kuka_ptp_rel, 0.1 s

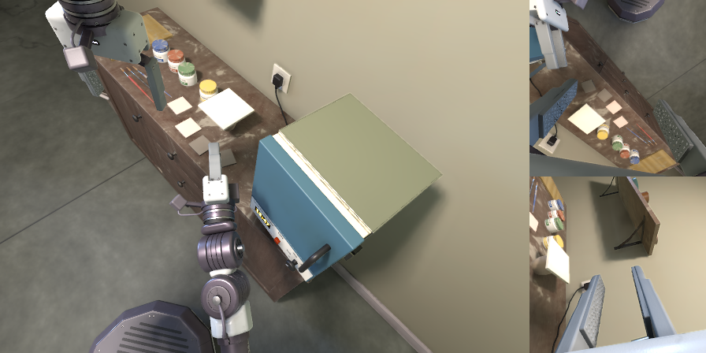R joints -7 26 -15 124 3 -13 110, 543 -166 295, 94 33 13, -13 -1 99, 36. L joints 142 -9 -137 84 -37 57 -172, 513 -28 442, 0 0 -100, 0 100 0, 104. Torso joints 823. Camera 199 -294 798, 51 1 -86, 19 -98 11

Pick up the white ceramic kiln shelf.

R: PTP_REL {A1 2.12, A2 -3.37, A3 -0.98, A4 -4.56, A5 1.25, A6 1.05, A7 -1.79}
